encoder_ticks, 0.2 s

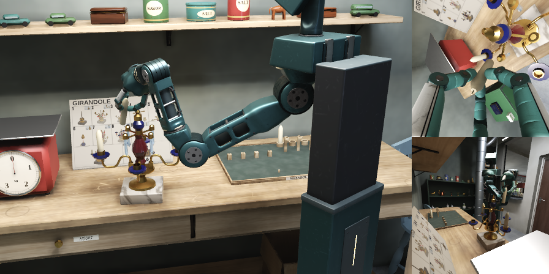R joints -54 54 110 -58 -96 -152, 512 326 362, 61 9 -78, -77 28 -57, 16, tips 0 -16 151, 14 8 152, -14 8 151. Torso joints 656. Base. Camera -774 999 761, 74 -58 -34, -62 -78 -1
1433,2667,3303,1383,960,316,16,0,-16,151,14,8,152,-14,8,151,656,0,0,2048

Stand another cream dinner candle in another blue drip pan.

1353,2622,3330,1335,917,282,2,0,-5,146,-1,-1,143,1,0,143,656,0,0,2048
